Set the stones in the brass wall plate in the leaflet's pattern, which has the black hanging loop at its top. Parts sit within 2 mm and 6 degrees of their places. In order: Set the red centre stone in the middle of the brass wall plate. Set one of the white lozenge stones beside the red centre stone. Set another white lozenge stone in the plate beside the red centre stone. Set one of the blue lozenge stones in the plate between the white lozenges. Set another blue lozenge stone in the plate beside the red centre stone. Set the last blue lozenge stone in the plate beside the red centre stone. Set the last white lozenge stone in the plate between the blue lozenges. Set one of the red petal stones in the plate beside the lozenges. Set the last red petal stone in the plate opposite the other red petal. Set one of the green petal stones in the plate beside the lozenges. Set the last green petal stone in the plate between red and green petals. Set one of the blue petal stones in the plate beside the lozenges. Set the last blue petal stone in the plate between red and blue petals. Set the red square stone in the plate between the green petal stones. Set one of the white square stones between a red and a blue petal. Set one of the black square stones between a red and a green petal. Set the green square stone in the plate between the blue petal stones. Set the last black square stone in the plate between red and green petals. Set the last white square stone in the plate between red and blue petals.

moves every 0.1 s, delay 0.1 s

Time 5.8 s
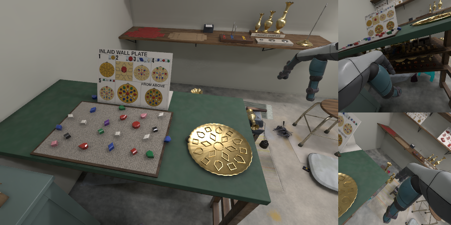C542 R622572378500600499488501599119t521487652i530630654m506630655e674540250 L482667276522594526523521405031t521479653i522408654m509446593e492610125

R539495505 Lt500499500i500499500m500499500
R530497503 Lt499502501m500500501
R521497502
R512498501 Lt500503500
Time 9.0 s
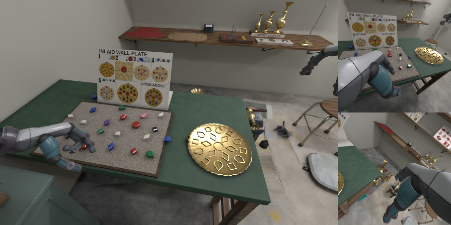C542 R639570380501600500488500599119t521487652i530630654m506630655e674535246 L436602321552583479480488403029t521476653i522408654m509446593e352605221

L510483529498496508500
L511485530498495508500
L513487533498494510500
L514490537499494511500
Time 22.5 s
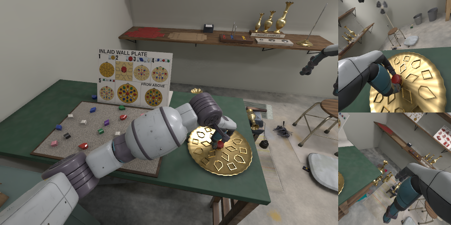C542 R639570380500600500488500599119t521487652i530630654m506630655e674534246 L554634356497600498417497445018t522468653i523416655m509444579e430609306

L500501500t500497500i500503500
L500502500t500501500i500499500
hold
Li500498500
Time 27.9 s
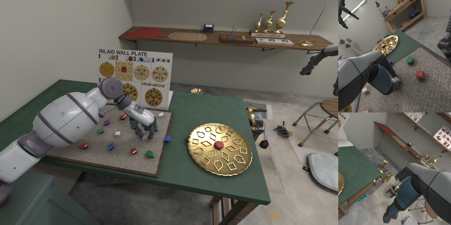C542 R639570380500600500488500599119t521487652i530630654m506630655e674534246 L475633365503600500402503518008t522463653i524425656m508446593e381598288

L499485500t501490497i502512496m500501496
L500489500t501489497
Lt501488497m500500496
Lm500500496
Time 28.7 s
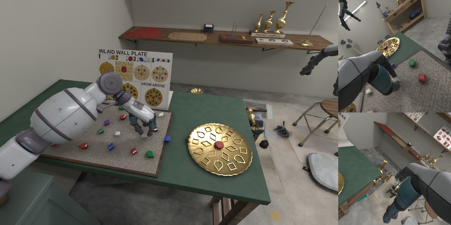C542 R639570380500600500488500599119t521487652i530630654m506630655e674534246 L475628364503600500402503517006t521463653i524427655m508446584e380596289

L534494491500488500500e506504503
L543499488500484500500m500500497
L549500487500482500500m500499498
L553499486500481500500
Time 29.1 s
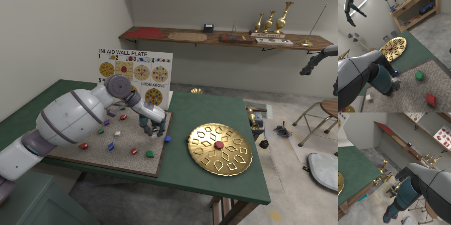C542 R639570380500600500488500599119t521487652i530630654m506630655e674534246 L493626360502600500400502495006t521463653i524427655m509446580e385598291

L554500485500480499500m500498498
L554499485501480499500
L554500485501480500500
L554499485501480500500
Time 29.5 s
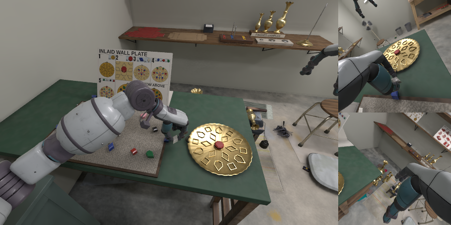C542 R639570380500600500488500599119t521487652i530630654m506630655e674534246 L513626355501600500405501470007t521463653i524427655m509444579e396604295

L554500485500480500500
L554500485500480500500
L555500485501480500500
L553501486501480500500
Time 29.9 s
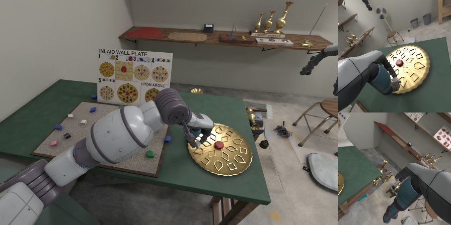C542 R639570380500600500488500599119t521487652i530630654m506630655e674534246 L536626349501600499418500443007t521463653i524427655m509444578e416611300

L547505487501483500500t503489498
L540509489501486500500e541511501
L529512492500489500500e530508499
L519510494500492500500
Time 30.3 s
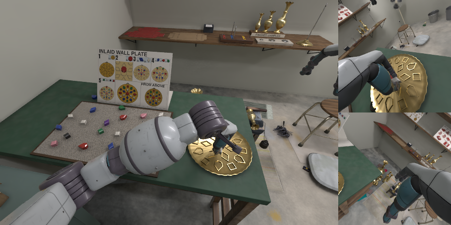C542 R639570380500600500488500599119t521487652i530630654m506630655e674534246 L555629344501600500433500426007t522463653i524426655m509444578e433616301

L510507497
L505503499501498500500
L501501500
hold
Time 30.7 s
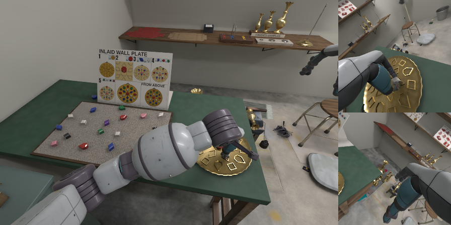C542 R639570380500600500488500599119t521487652i530630654m506630655e674534246 L559631343501600500438500422007t522463653i524426655m509444578e437618300

hold
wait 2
L500501500500501501500
L499502499
L499504499500501501500
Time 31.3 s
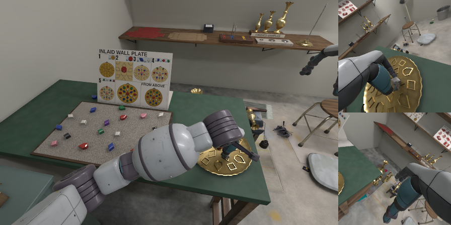C542 R639570380500600500488500599119t521487652i530630654m506630655e674534246 L559632343500600500437500422007t522463653i524426655m509444578e437617300

L500505500500501500500
L500505500
L500504500
L500503500
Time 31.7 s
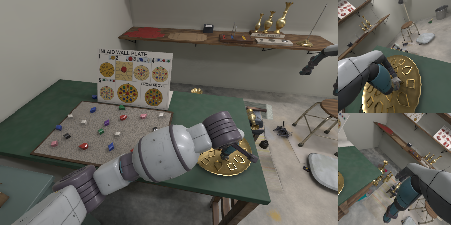C542 R639570380500600500488500599119t521487652i530630654m506630655e674534246 L558633343500600500436500423007t522463653i524426655m509444578e436618300

Lt501491498i501508498
L500501500t500497499i500503499
L500501500t500501500i500499500
hold
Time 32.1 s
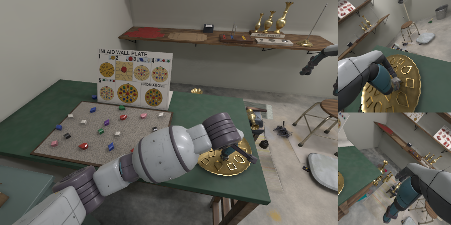C542 R639570380500600500488500599119t521487652i530630654m506630655e674534246 L559634343500600500436500423009t522464653i524425655m509444578e436618299

Lt500501500i500499500
Lt500501500
Lt501503500i500498500
hold
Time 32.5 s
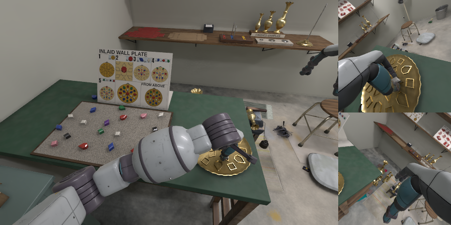C542 R639570380500600500488500599119t521487652i530630654m506630655e674534246 L559634343500600500436500423011t522465653i524424655m509444578e436618299

Lt500502500m500500501
Lt499499500i499497500m500500502
Lt499498500i499497500m500502508
Lt499497500m500502510
L500498500m500500507
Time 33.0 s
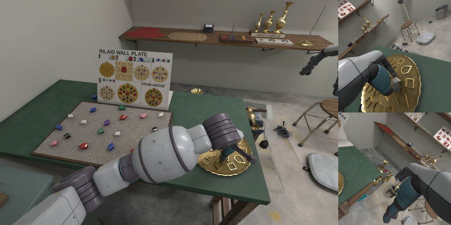C542 R639570380500600500488500599119t521487652i530630654m506630655e674534246 L558634343500600500436500423013t522466653i523420655m509445583e436618299

L500494500m500500503
L500490500m500500503
L499487501m500500503
L492484507500497500500
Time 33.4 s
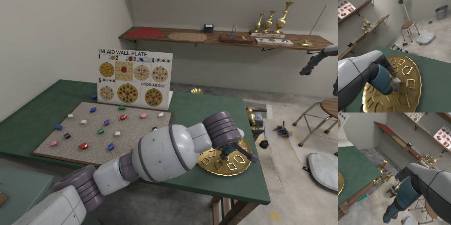C542 R639570380500600500488500599119t521487652i530630654m506630655e674534246 L558631343500600500436500423011t521464653i523420655m509446589e436617301

L483482514500493500500t500501500i500499500m500500503
L472481523500488500500t500504500i500496500
L464483530500485500500e483491504
L459490534500483500500e480493502
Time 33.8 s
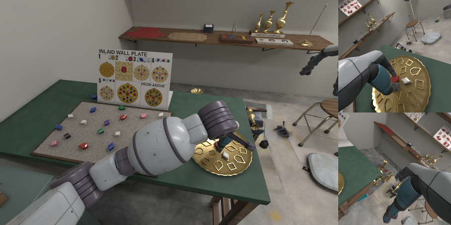C542 R639570380500600500488500599119t521487652i530630654m506630655e674534246 L550624350500600500447500415014t521466653i523418655m509446593e432614302

L458497536501482500500t500501500e480496499
L457500536501481500500
L457499536501482500500
L456500536501482501500
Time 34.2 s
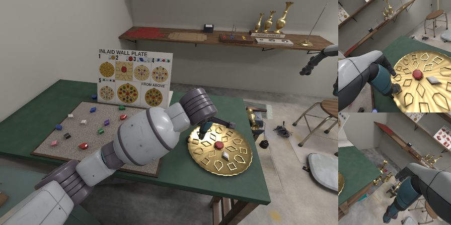C542 R639570380500600500488500599119t521487652i530630654m506630655e674534246 L529622367501600501474501403017t521468653i523416655m509446593e424613301

L456501537501482501500
L457501537501481500500e487494501
L457500536501481500500
L457501536502481501500
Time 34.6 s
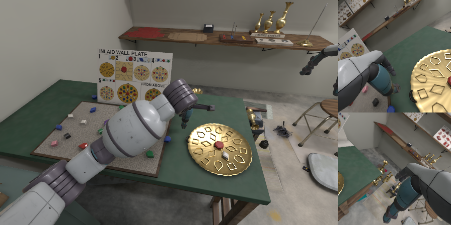C542 R639570380500600500488500599119t521487652i530630654m506630655e674534246 L510622382501600502501502400017t521468653i523416655m509446593e418611301

L458504536502482501500
L463509532501484501500
L468512527501487501500
L477513519501490501500e496499499
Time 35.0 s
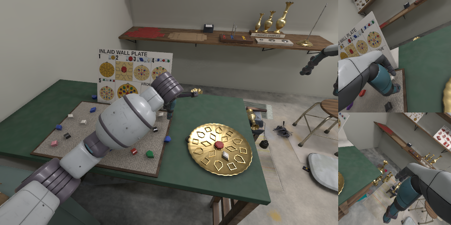C542 R639570380500600500488500599119t521487652i530630654m506630655e674534246 L496624395500600502522502403017t521468653i523416655m509446593e416611301

L485510513501493500500
L492506507
L496503503501499501500
L499501501
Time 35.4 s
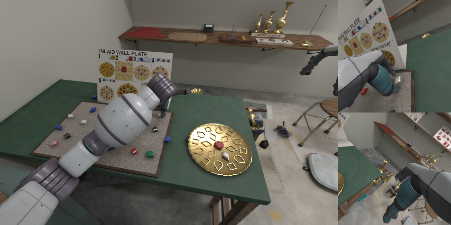C542 R639570380500600500488500599119t521487652i530630654m506630655e674534246 L490628400499600503530503405017t521468653i523416655m509446593e415610300

hold
hold
hold
L500503501500499500500
L499506503499499500500
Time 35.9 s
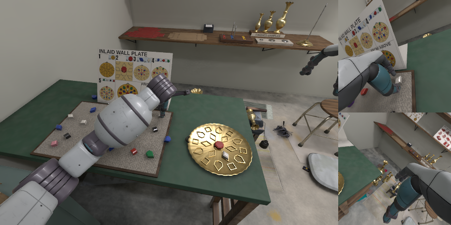C542 R639570380500600500488500599119t521487652i530630654m506630655e674534246 L489629400498600504531504405017t521468653i523416655m509446593e416611300

L499509503
L499510502
L500510501
L500507500t500497500i500503500
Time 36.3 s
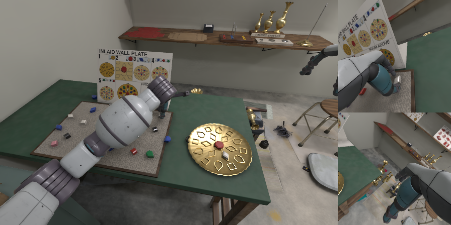C542 R639570380500600500488500599119t521487652i530630654m506630655e674534246 L489632401498600503531503405017t521468653i523416655m509446593e416612300

Lt500494500i500506500
L500502500
Lt500495500i501506500
Lt500495500i501506500
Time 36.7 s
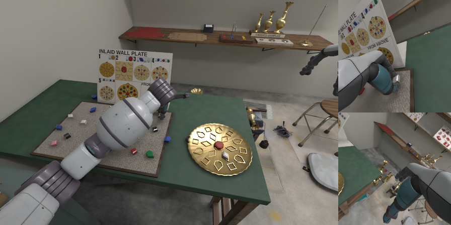C542 R639570380500600500488500599119t521487652i530630654m506630655e674534246 L489634401498600503531503405010t521463653i523421655m509446593e416612299

Lt500495500i501506500
L500500500t500498499i500503499
L500498500t501494498i501507498m500500498
L500494500t501489496i502511496m500501496
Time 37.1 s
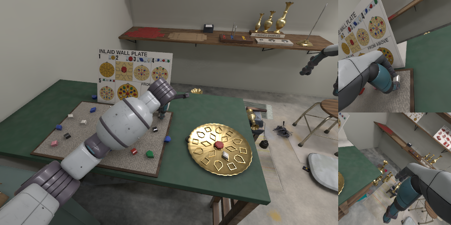C542 R639570380500600500488500599119t521487652i530630654m506630655e674534246 L489633401498600503531503405007t521462654i524424655m509446593e416612299

L500487500t501487496i502512496
L500484500500499500500i502512496m500500496
L500489500m500500496
Lm500500496
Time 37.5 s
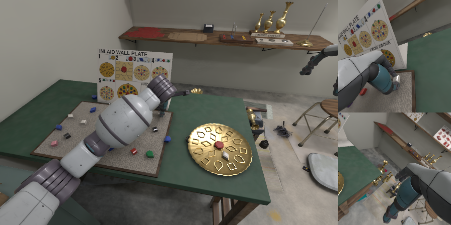C542 R639570380500600500488500599119t521487652i530630654m506630655e674534246 L489628401499600503532503405005t521461653i524425655m509446588e417611301

Lt502488497m500500496
hold
L501499499500501500500m500500496
L506496495500504500500e496497501
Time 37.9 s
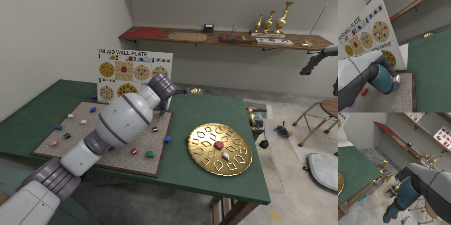C542 R639570380500600500488500599119t521487652i530630654m506630655e674534246 L489628401498600503532503405005t521461653i524425655m509446584e417610301

L513494489500507500500m500500496
L520495483500512500500
L526499478500516500500
L530500475500518500500m500498499
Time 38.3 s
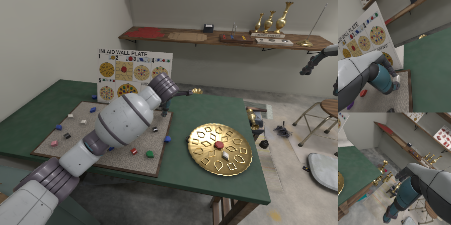C542 R639570380500600500488500599119t521487652i530630654m506630655e674534246 L496626395499600503519503402005t521461653i524425655m509446580e415611300

L532500473499519499500
L533500473499519499500e498502498
L533500473499519499500
L533500473500520500500
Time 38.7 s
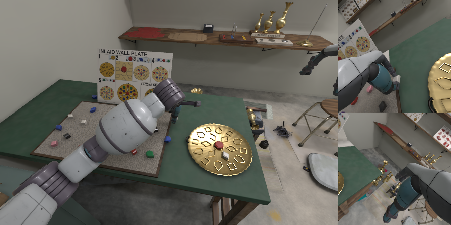C542 R639570380500600500488500599119t521487652i530630654m506630655e674534246 L511626383500600503488503401006t521461653i524425655m509444579e415612299

L533499473500520499500
L533500473499519499500
L533500473499519499500
L533500473499520499500
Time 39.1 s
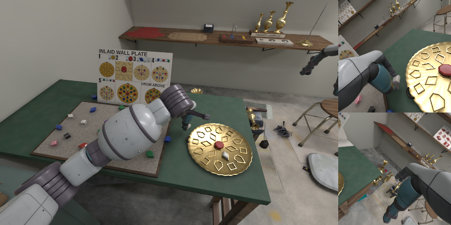C542 R639570380500600500488500599119t521487652i530630654m506630655e674534246 L525626371501600503460503408006t521461653i524425655m509444579e417613299

L532501474499519499500e506497504
L529504477499517500500
L525508480499515500500
L518510485499511499500
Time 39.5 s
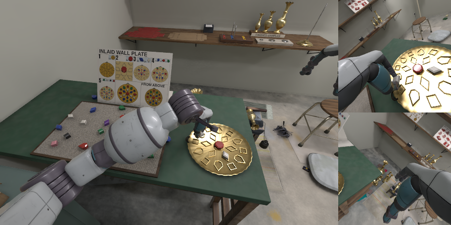C542 R639570380500600500488500599119t521487652i530630654m506630655e674534246 L537628362501600502441502420006t521461653i524425655m509444579e420613301

L512509491499507499500
L506506495
L503502498500502499500
hold
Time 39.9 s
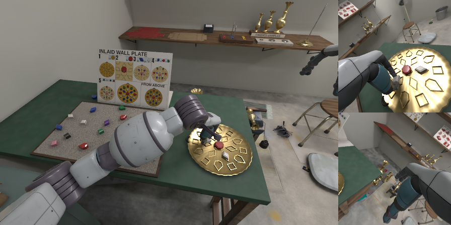C542 R639570380500600500488500599119t521487652i530630654m506630655e674534246 L541631358502600501433502426006t521461653i524425655m509444579e421614300

L500500500t503488497
hold
hold
hold
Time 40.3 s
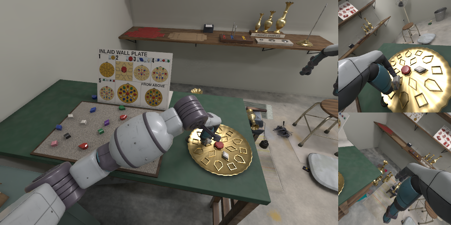C542 R639570380500600500488500599119t521487652i530630654m506630655e674534246 L541631359502600502433503426006t522461653i524425655m509444579e421614300

L500502500499499500500
L500504500
L500505500
L500506500500499500500
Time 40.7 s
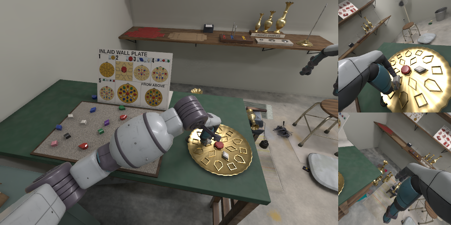C542 R639570380500600500488500599119t521487652i530630654m506630655e674534246 L541632358502600501434502425006t522461653i524425655m509444579e421614299

L500505500
L500504500
L500502500
L500502500t502491498i501509498
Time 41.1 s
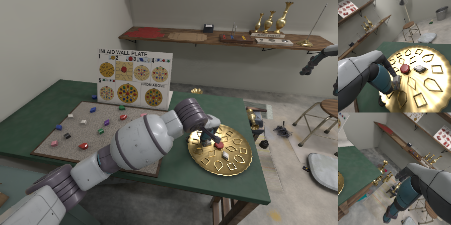C542 R639570380500600500488500599119t521487652i530630654m506630655e674534246 L541634359502600501434502425006t522461653i524425655m509444579e421615299

L500502500t500497499i500503499
Lt500501500i500500499
Li500500499
Lt500501500
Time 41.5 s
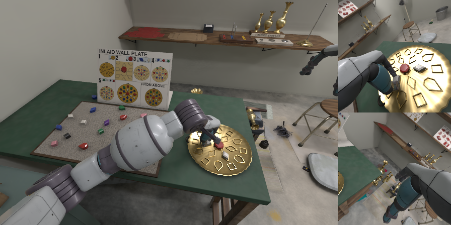C542 R639570380500600500488500599119t521487652i530630654m506630655e674534246 L541634358502600501434502425009t521462653i524423654m509444579e421615298

L500500500t501501500i500499500
Lt501502500i500498500
Lt501502500
hold
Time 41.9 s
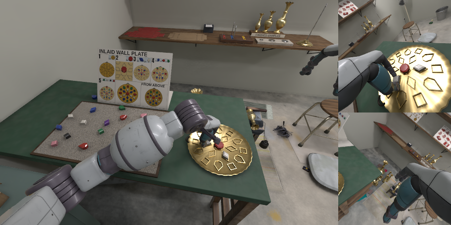C542 R639570380500600500488500599119t521487652i530630654m506630655e674534246 L541635358502600501434502425011t522464653i524422654m509444579e421615298

Lt499500500i500498500m500501506
Li499499500m500502509
Li499499500m500502509
L500497500m500500507
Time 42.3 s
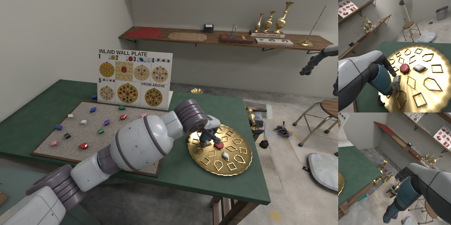C542 R639570380500600500488500599119t521487652i530630654m506630655e674534246 L541634358502600501434502425011t521464653i523420654m509446587e421615298

L500494500m500499505
L500490500m500500503
L498487500m500500502
L489484499500501500500
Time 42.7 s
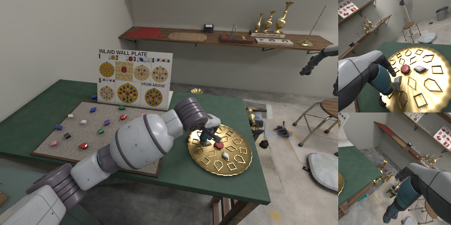C542 R639570380500600500488500599119t521487652i530630654m506630655e674534246 L541631359502600501434502425011t521464653i523420654m509446592e421614300

L478482498500503500500t500503500i500497500m500500501
L463482498500504500500t500504500i499496500
L452482498500505500500e457486493
L445489498500506500500
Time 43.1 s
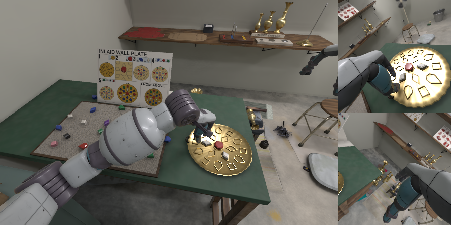C542 R639570380500600500488500599119t521487652i530630654m506630655e674534246 L530624358502600501431503428015t521467653i523417654m509446593e408610298

L443496498500506500500
L442501496499506501500
L442500497499506500500
L441500497499506500500
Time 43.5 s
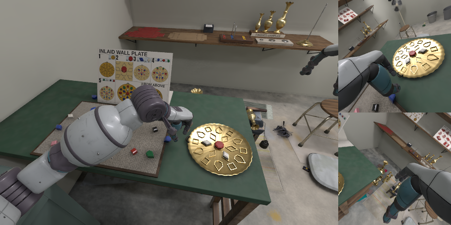C542 R639570380500600500488500599119t521487652i530630654m506630655e674534246 L506622356502600502425503434017t521468653i523416655m509446593e388606287

L441501497499506500500
L441501497500507500500
L441501497500507500500
L441501497499506501500
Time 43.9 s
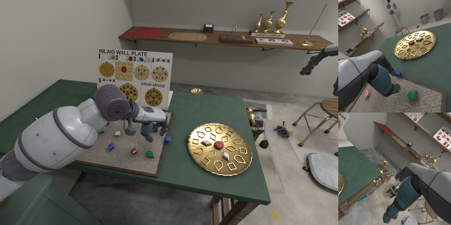C542 R639570380500600500488500599119t521487652i530630654m506630655e674534246 L481622354503600502419504442017t521468653i523416655m509446593e369600273

L441501497499506501500e464478468
L442502497500506500500e466478467
L443504497500506500500
L449510497499505500500
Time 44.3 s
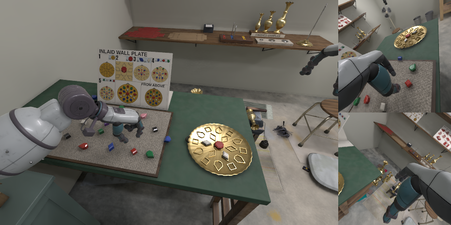C542 R639570380500600500488500599119t521487652i530630654m506630655e674534246 L457622353503600502414504449017t521468653i523416655m509446593e355591259

L456512498499504500500
L468513498499503500500
L479509500500502501500
L490506500
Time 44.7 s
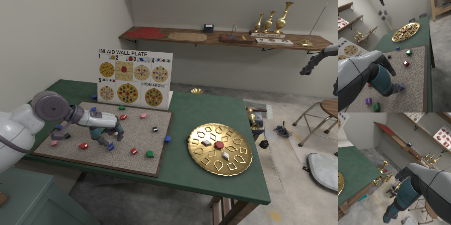C542 R639570380500600500488500599119t521487652i530630654m506630655e674534246 L440627351504600502411504454017t521468653i523416655m509446593e350588251

L495504500500501500500
hold
hold
hold
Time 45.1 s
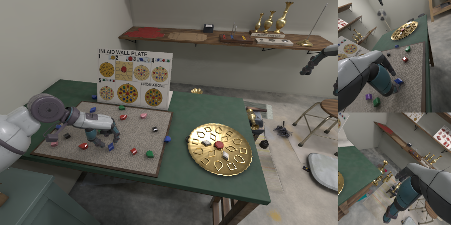C542 R639570380500600500488500599119t521487652i530630654m506630655e674534246 L438628351504600502411504456017t521468653i523416655m509446593e349588250

L500502499
L499505499
L499510499
L499512500
